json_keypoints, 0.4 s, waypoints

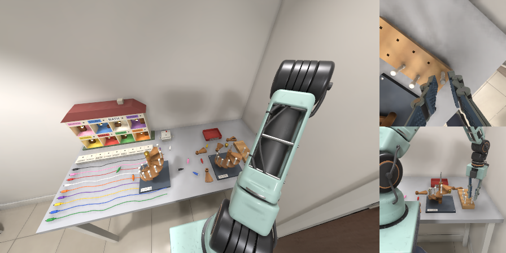R 358 -380 82, 0 0 -100, -60 -80 0, 24. Base. Camera 2 118 729, 73 -15 -67, -21 -98 0
{"arm": {"points": [358.3, -380.2, 202.0, 371.1, -362.4, 81.9, 344.8, -397.9, 82.0]}, "base": [0.0, 0.0, 0.000]}

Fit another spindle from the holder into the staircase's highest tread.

{"arm": {"points": [357.9, -380.1, 201.9, 363.9, -372.0, 81.9, 351.9, -388.2, 81.9]}, "base": [-0.2, 0.0, 0.000]}
